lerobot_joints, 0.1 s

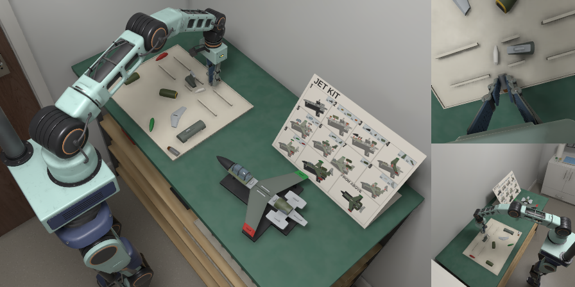R joints -17 72 -1 49 1 59 15, 674 188 32, 0 0 -100, -1 100 0, 17. Torso joints 455. Base. Camera -74 -754 1203, 38 47 -80, 78 -62 0
{"j1.pos": -16.5, "j2.pos": 71.7, "j3.pos": -0.5, "j4.pos": 49.0, "j5.pos": 0.5, "j6.pos": 59.4, "j7.pos": 15.4, "grip.pos": 12, "t1.pos": 455.3, "forward.pos": 0.0, "left.pos": 0.0, "turn_left.pos": 0.0}

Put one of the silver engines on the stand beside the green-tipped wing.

{"j1.pos": -16.4, "j2.pos": 69.7, "j3.pos": -0.6, "j4.pos": 50.6, "j5.pos": 0.6, "j6.pos": 59.7, "j7.pos": 15.6, "grip.pos": 10, "t1.pos": 455.3, "forward.pos": 0.0, "left.pos": 0.0, "turn_left.pos": 0.0}
